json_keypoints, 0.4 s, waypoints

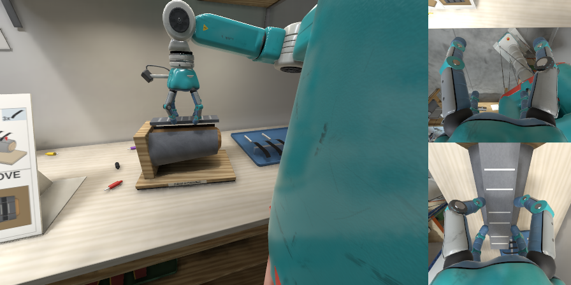R 405 -393 1048, 2 2 -100, -12 -99 -3, 65, tips 0 -39 123, 39 0 123, 0 39 123, -39 0 123. L 351 -49 1260, 0 0 -100, 0 -100 0, 126, tips 0 73 123, 73 0 123, 0 -73 123, -73 0 123. Base. Head -59 27. Camera 123 -79 1176, 45 -77 -45, -86 -51 0
{"right": {"points": [402.0, -395.8, 1167.9, 410.0, -351.0, 1049.1, 399.6, -435.2, 1046.9], "thumb": [0.0, -39.1, 123.1], "index": [39.2, 0.0, 122.9], "middle": [0.0, 39.2, 123.2], "ring": [-39.5, 0.0, 123.3]}, "left": {"points": [351.1, -49.0, 1379.9, 351.0, -122.3, 1260.0, 350.9, 23.8, 1259.8], "thumb": [0.0, 72.7, 123.1], "index": [72.8, 0.0, 123.1], "middle": [0.0, -72.8, 123.1], "ring": [-72.8, 0.0, 123.1]}, "base": [0.0, 0.0, 0.000], "head": [-1.038, 0.471]}

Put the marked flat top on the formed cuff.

{"right": {"points": [401.4, -395.8, 1166.3, 409.5, -352.3, 1047.4, 398.9, -433.8, 1045.3], "thumb": [0.0, -37.5, 122.9], "index": [38.2, 0.0, 123.9], "middle": [0.0, 37.7, 122.9], "ring": [-39.1, 0.0, 123.9]}, "base": [-0.3, 0.0, 0.000]}
